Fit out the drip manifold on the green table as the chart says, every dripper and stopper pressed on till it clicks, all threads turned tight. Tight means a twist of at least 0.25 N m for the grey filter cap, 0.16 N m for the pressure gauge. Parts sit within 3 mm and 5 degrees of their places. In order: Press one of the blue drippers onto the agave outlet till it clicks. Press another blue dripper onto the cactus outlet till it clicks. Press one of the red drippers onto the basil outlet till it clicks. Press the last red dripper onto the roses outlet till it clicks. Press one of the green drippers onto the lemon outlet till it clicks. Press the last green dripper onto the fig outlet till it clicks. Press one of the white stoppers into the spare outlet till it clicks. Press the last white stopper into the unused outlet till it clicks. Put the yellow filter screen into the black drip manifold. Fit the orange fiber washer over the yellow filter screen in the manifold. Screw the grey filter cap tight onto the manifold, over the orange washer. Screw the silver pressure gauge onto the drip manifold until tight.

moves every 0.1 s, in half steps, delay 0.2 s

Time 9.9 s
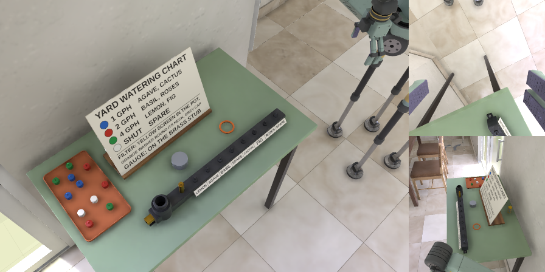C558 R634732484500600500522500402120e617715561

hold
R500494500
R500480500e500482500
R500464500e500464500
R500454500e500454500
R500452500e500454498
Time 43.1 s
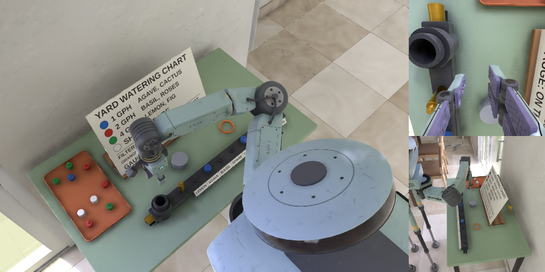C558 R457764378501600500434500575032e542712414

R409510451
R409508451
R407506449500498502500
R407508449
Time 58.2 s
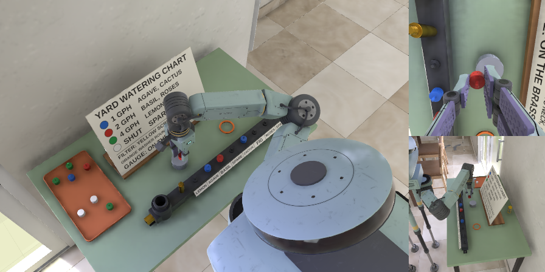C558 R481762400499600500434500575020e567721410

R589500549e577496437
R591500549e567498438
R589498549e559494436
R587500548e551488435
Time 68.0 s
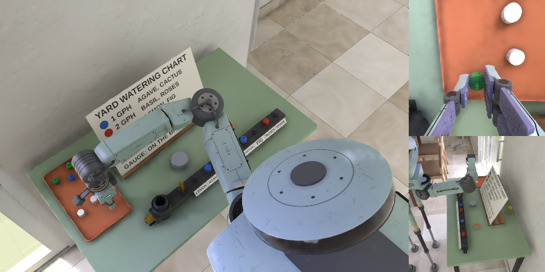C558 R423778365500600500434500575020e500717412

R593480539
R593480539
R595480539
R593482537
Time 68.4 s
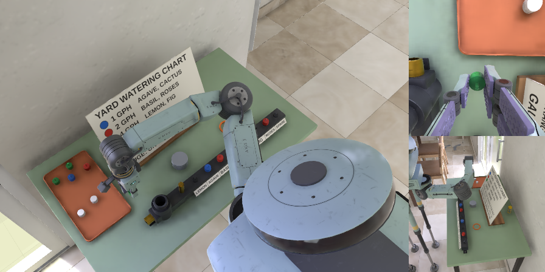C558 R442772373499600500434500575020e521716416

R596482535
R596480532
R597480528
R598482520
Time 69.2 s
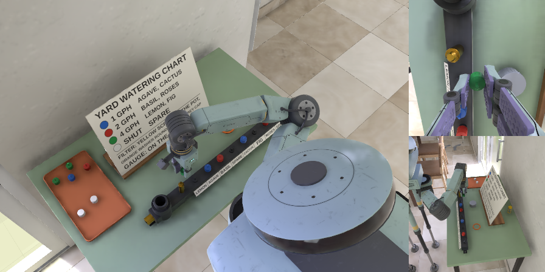C558 R483765385499600500434499575020e569722409

R506518499
R502510500
hold
hold
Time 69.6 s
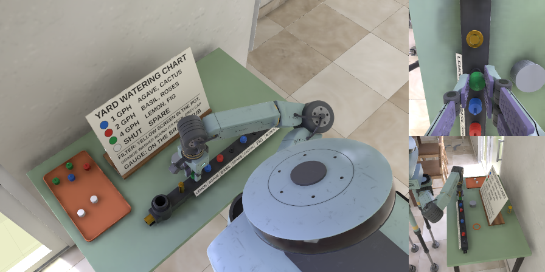C558 R489768383500600500434500575020e576722405

hold
R500502498
R503506496
R503512496
R500518498
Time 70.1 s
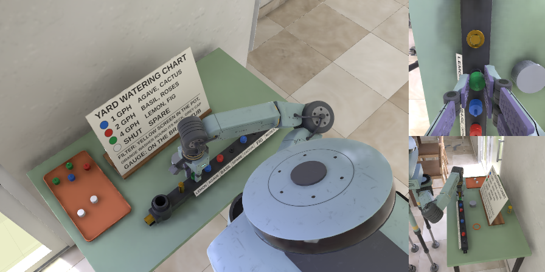C558 R490769383500600500434500575020e576722405

R500520500
R500518500
R500518500
R500522500
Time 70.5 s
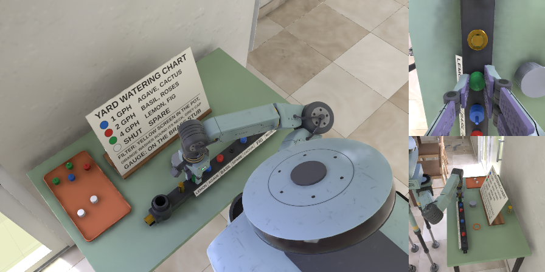C558 R490772383500600500434500575020e576724405

R500524500
R500522500
R500508500
R500496500
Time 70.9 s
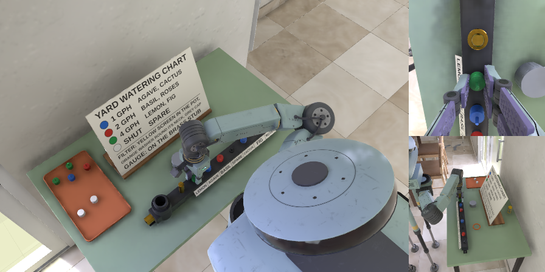C558 R490772383499600500434499575020e577724405

R500492500
hold
hold
R500492500500500500512
hold
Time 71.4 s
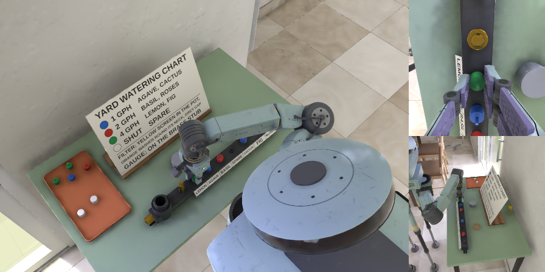C558 R490772383500600500434500575020e577724405

hold
hold
hold
hold
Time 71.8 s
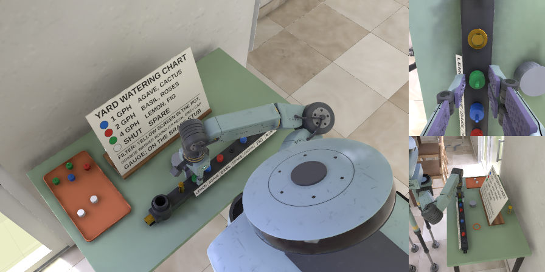C558 R490771383500600500434500575032e577724405

R500490498
R498472500
R488452500
R469436501
R445438501
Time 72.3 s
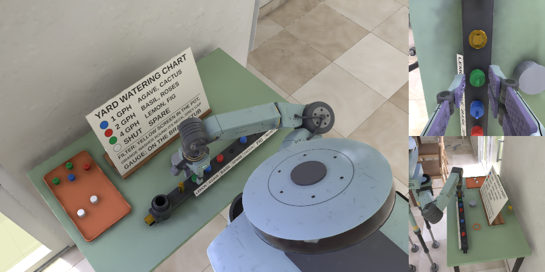C558 R490768383500600500434500575032e576722405

R420450504500502500500
R406472503500506500500
R398488504500508500500
R394500503500508500500e388494529
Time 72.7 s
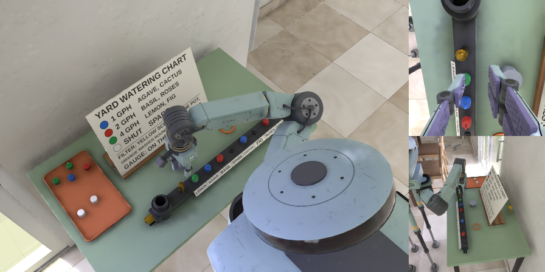C558 R478756383500600500434500575032e563712408

R394506503500508502500e390510527
R396512504502508502500
R396514504502508502500e395510510
R396516504502508502500e393530511
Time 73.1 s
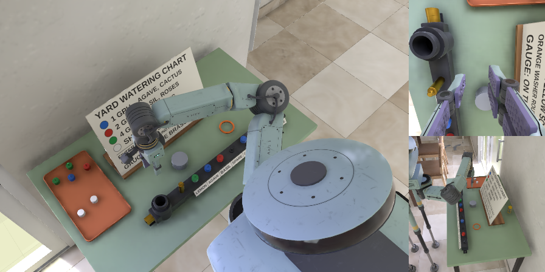C558 R455754384501600499439501579032e539708413

R394520505500508502500e396524502
R394520505500508502500e403510489
R394520503502508502500e406506481
R396520504502508502500e408512477
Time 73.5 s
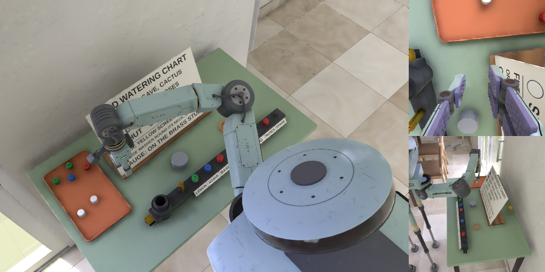C558 R432757384501600499444501583032e516711414

R398520506502508502500
R396522506502508502500
R394522503502508502500
R398522504502508502500
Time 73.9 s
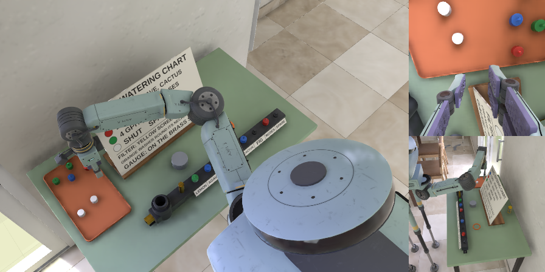C558 R409761385501600499449501586032e495714409

R396524506502508502500
R404528505
R417532503502502500500e425522439
R439534504e445518451
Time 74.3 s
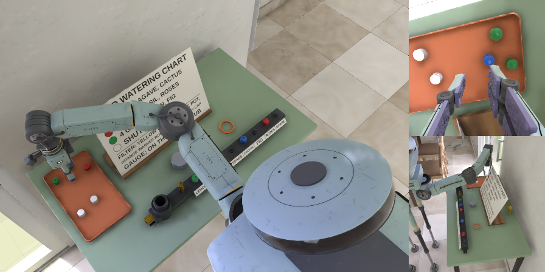C558 R386766386501600499454501589032e474718398

R461534504
R481526503
R493514503
hold
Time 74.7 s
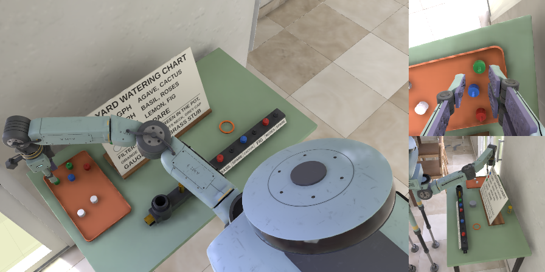C558 R372772386501600500455501589032e461723387

R500500502500500502500
R500500500
hold
hold
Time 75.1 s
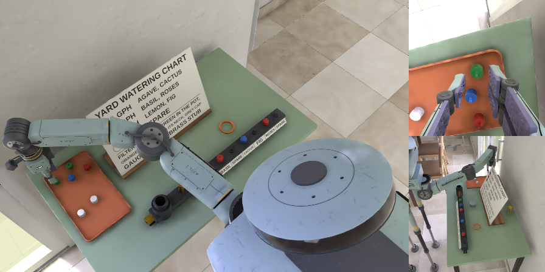C558 R371774386500600500455500589032e461724386

R500514500500508500500
R502528500500516500500
R502538500500514500500
R500540500
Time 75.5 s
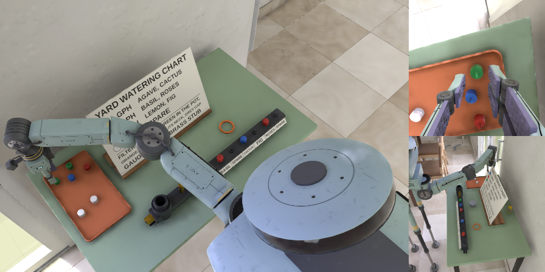C558 R371775386500600500457500590032e461724387

R500532500
R500522500
R500510500
R500504500
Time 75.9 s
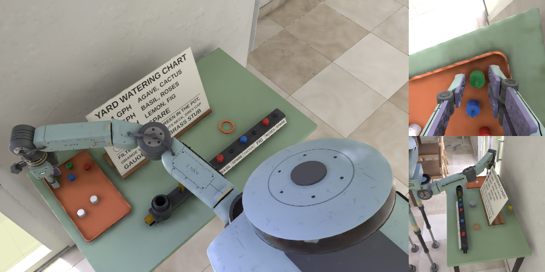C558 R371783386500600500463500593032e462727389

hold
hold
R500500500500500500468
hold
hold
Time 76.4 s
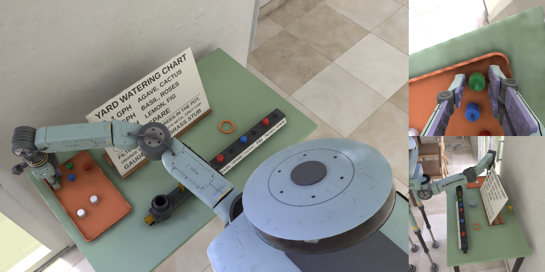C558 R371784386500600500463500593032e462728389

hold
hold
hold
hold
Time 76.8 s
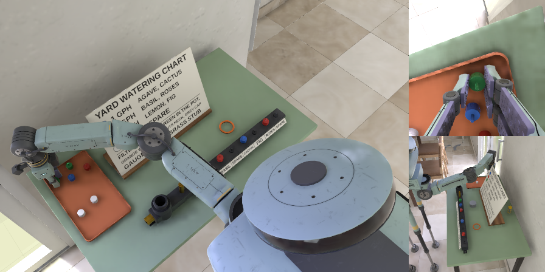C558 R371784386500600500463500593021e462728389

hold
R500490500
R502470500
R516452499
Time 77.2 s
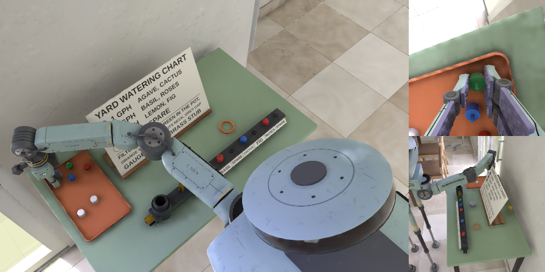C558 R371784386500600500463500593020e462728389

R543442499
R567438501
R581436501
R587440498498496498500
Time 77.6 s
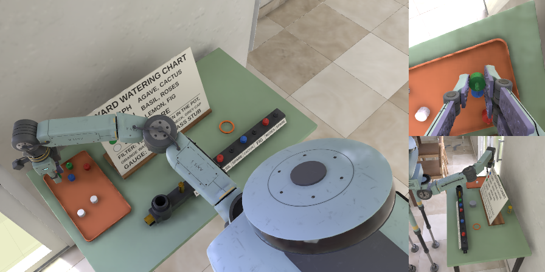C558 R378773386499600500463499593020e466723392

R589442498498494498500
R591448502498494498500
R594454507498494498500
R597462511498494498500
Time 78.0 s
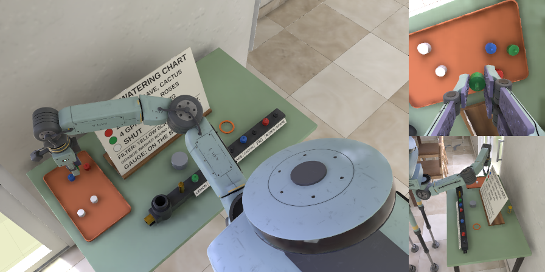C558 R397760386499600500460499592020e483713402

R601470516498494498500
R604478519498492498500
R606486523498492498500
R603492527498492498500
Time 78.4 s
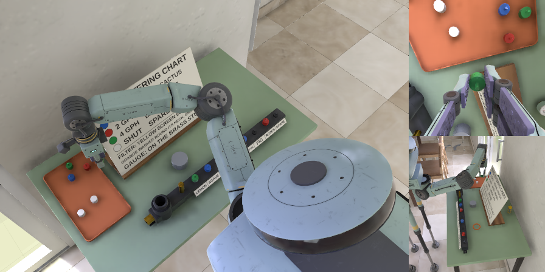C558 R419752389499600500456499590020e503707409

R604498531500492498500
R604502531500492498500
R600506532498494498500
R600510534498494498500
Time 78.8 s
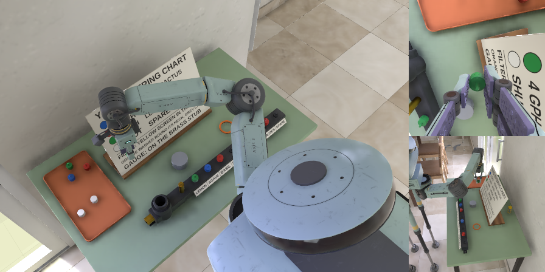C558 R442751395499600501450499587020e526708413

R600512534498492498500
R600512534498492498500
R600512536500492498500
R602512536500492500500e601518465
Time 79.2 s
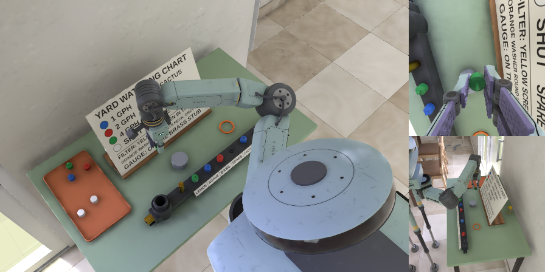C558 R463753402500600500446500584020e548713413

R600512534498494500500e601504451
R604512535500494498500e601496441
R600512534500492498500e591498440
R600514534500492498500e582510440
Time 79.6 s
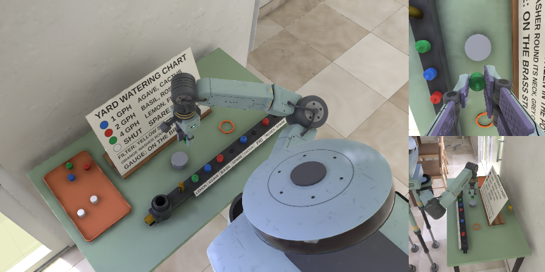C558 R486756410499600500442500581020e571718406

R598514534500492500500e575504433
R600512536500494500500e569510434
R598510534500494498500e559504434
R600514534e551498431
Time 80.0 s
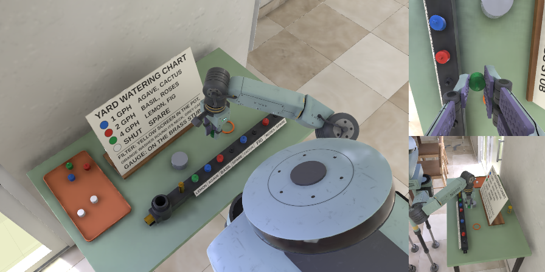C558 R508759418499600500437500577020e590719392

R602516534500496498500e547506437
R594518533e538498439
R580524529e529496448
R563526522
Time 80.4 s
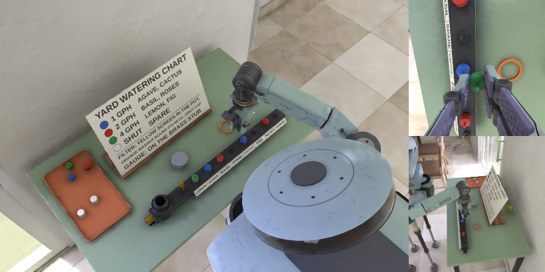C558 R530762425499600499434500575020e602720378

R535524512
R515520506
R506512501
hold
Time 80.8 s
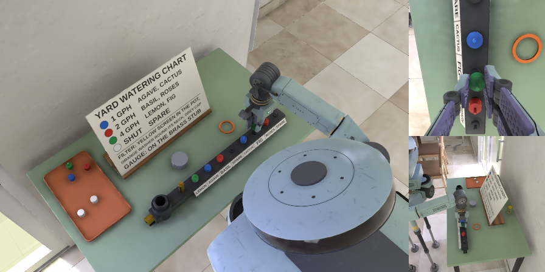C558 R542767430500600500434500575020e607722370

R500500500
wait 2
R500502498
R500506498
R500514498
